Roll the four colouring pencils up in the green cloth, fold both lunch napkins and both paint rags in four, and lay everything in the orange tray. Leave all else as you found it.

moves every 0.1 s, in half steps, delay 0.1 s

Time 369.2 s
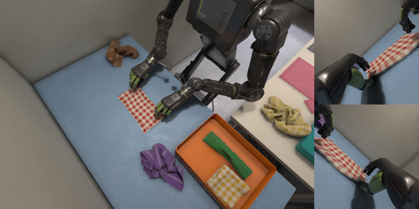C562 R484699384460585465445447435030t515524624i524569626m506569625r490541566l479539559e525676493 L518698344460585466573552545030t515476624i524431625m506431625r490460566l479461560e631676366

hold
R500498503 L503498500
hold
L502498499
R498498501 L502498499
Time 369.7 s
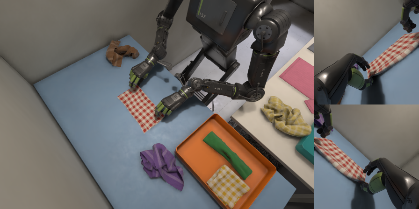C562 R484699385460585465445447435030t515524624i524569626m506569625r490541566l479539559e525676493 L518698344460585466573552545030t515476624i524431625m506431625r490460566l479461560e632676366

L502498499
R498498501
R500498503 L503498500
R498498504 L504498499
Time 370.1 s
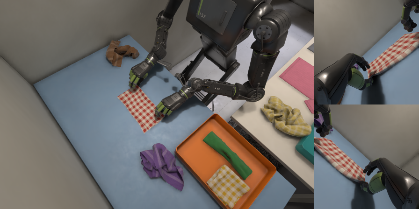C562 R484699385460585465445447435030t515524624i524569626m506569625r490541566l479539559e525676494 L518698344460585466573552545030t515476624i524431625m506431625r490460566l479461560e632676366

R498498507 L508498494
R493498511 L512498490
R488498517 L519498485
R485496523 L523498484
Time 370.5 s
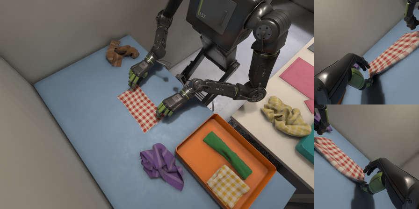C562 R483699386460585465445447435030t515524624i524569626m506569625r490541566l479539559e524676495 L520698342460585465573552545030t515476624i524431625m506431625r490460566l479461560e633675365

R483496524 L523496484
R483496524 L523496481
R481496524 L523496481e523486481
R480494519t500492500i500508500m500508500 L519494485500502500500t500510500i500490500m500490500e519484476
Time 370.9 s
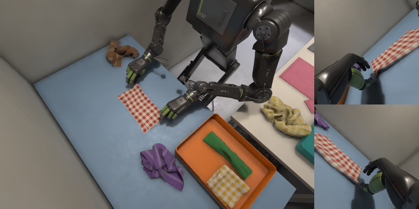C562 R479699391460585465445447435030t515524624i524569626m506569625r490541566l479539559e522673500 L525697338460585465573552545030t515476624i524431625m506431625r490460566l479461560e639673363

R473490512502502499500 L511490486502506496500t500518500i500482500m500482500
R462482500505502496500 L507482486502508490500
R453474490505502493500 L500476490504512486500
R448468483505502491500 L494472492506514482500
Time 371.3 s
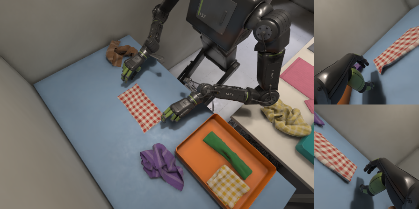C562 R473696394461586467444449435045t515517625i524577626m506577625r490541566l479539559e516671501 L528695335462587468576549543060t515490624i524415626m506415625r490460566l479461560e641668355

R445468483505502491500 L494470492506516482500
R443468484506502492500 L493470495506516482500
R446466485506502492500 L493470495507516484500
R446466485504504492500e447474471 L493470495507516484500
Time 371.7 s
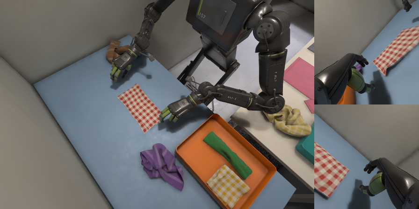C562 R461690390466590471440456434046t515516624i524577626m506577625r490541566l479539559e504667496 L527690333471592475586536535066t515494624i524413625m506413625r490460566l479461560e637661342

R445466483504504492500 L493470495506516482500
R455472486505502493500 L495474497506514485500
R478482495 L499484498
hold
